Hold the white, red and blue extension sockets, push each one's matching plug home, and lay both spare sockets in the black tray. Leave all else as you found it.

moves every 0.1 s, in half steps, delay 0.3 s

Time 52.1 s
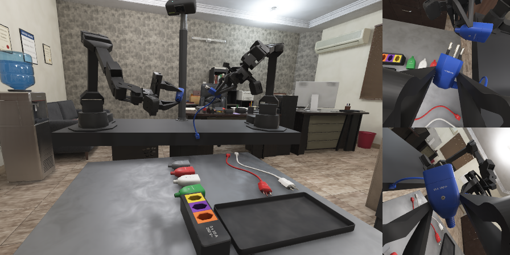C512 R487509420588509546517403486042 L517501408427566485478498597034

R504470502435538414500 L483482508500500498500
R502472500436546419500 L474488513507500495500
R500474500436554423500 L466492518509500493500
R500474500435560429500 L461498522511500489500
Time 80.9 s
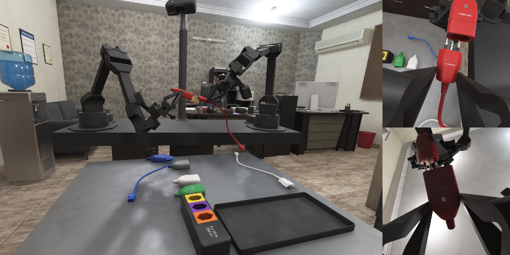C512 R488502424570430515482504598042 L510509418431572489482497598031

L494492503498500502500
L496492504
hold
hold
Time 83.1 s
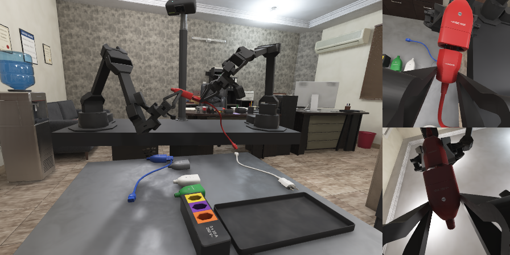C512 R488501424569429515486507599042 L504509419431572489482497598031

R507488509496498496500 L475468503497502508500
R510490515498496498500 L473466509495502508500
R512492517
hold
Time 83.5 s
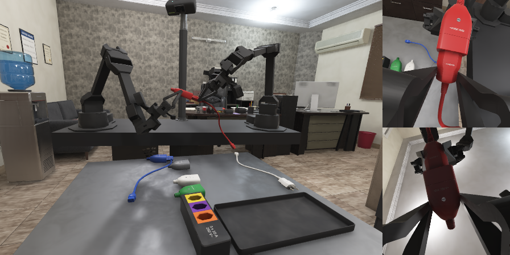C512 R488501424569429515486507599042 L502508419431572490483497598031

L475466509
hold
hold
hold
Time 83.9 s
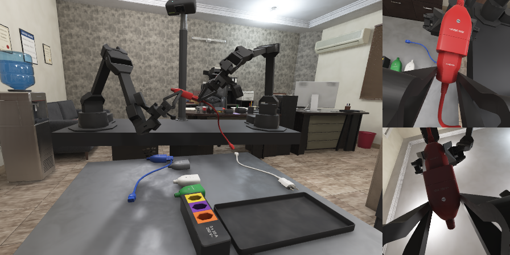C512 R488502424569429514486507599042 L502508419431572490482497598031

hold
hold
hold
hold
R515492526498494500500 L470456515495504511500
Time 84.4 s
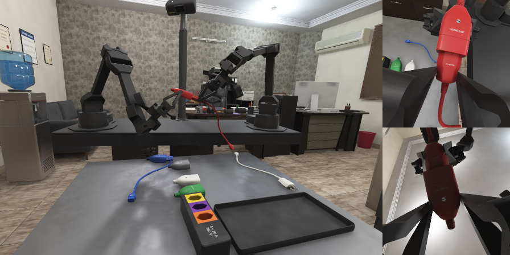C512 R488502424569429514486506599042 L502508419431572490482497598031

R521494532498492502500 L466446518493504513500
R526498539498492504500 L459438524492506515500
R531504546497490506500 L451432529
R534508554497488506500 L440422534492508519500
R536514556499486508500 L434412537490508521500
R541520565499484510500 L427406544489510525500
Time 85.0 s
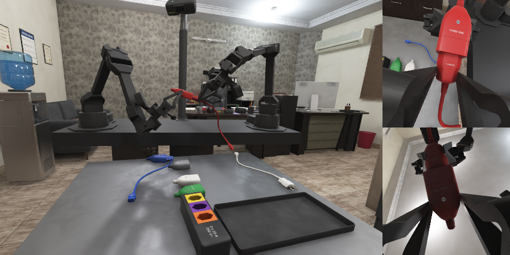C512 R489502424569429514486506599042 L502508419431572490483497598031

R547524569499482512500 L420402550489512525500
R551528572 L418400551489512527500
R550530574 L416398553
hold
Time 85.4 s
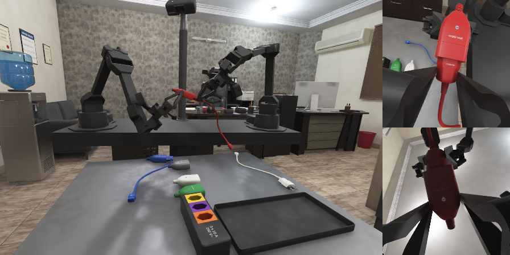C512 R490502425570430514486506599042 L501507419431572490483498598031

R545528571 L420404552
R533516552499486508500 L440422538494508521500
R521500528498492502500 L462444518495504513500
R506486505498498496500 L486468500497500508500
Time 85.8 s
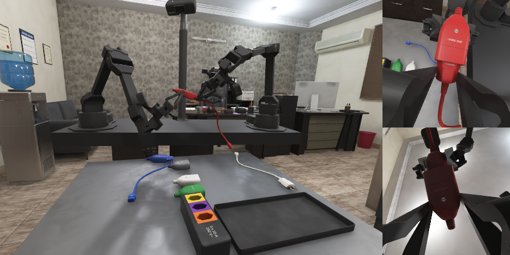C512 R490502424569429515486507599042 L501507419431572489483499598031

R493472487497504490500 L506490485498496502500
R490470483 L510494483500496500500
hold
R495476489497502492500 L501486490498498502500
R498480496497502494500 L492480495496498504500
R500480498497500494500 L492478497495500506500
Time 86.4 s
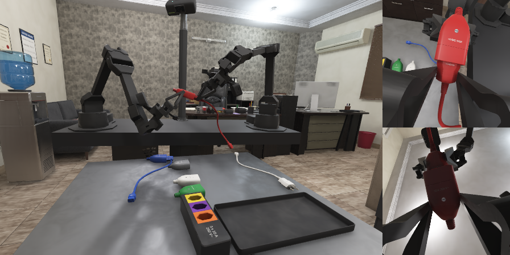C512 R490502424569429515486507599042 L501507419431572489482498598031

hold
L492478497
hold
L492478497497500506521
hold
L496472498496500504500
L507454495493500505500
